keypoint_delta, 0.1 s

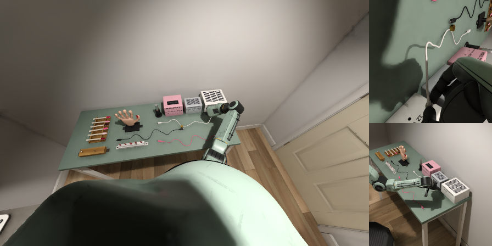R 218 741 627, 11 60 79, -93 34 -13, 0, tips 23 42 129, 25 69 131, 8 54 75, -14 52 67. Base. Head 25 56. Camera 834, 0 83 56, 100 0 0

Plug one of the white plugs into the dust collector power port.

R500500500504498500496501499t502509496i502491495m500500501r500500501
